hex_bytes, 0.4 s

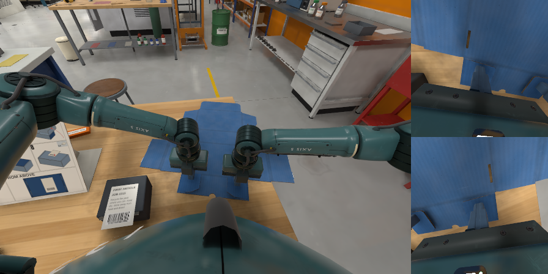R 107 509 271, 1 100 1, 99 -1 -11, 0. L -49 509 295, -1 100 0, 99 1 -11, 0. Base. Head 4 47. Camera 530, 0 73 68, 100 0 0

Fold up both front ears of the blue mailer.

80085C759800800800FFF8007AD755800800800FFF800800800800800
